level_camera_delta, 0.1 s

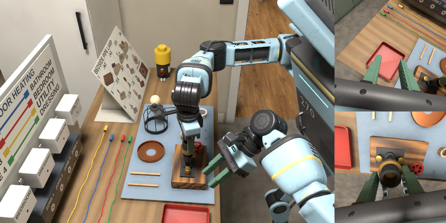R 38 755 735, 1 100 1, -22 -1 97, 48. L 88 688 543, -68 71 -18, -25 0 97, 35. Base. Camera 927, -3 64 77, 100 4 0

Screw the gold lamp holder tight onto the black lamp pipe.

R500501500499517501477 L500500500 B500500500
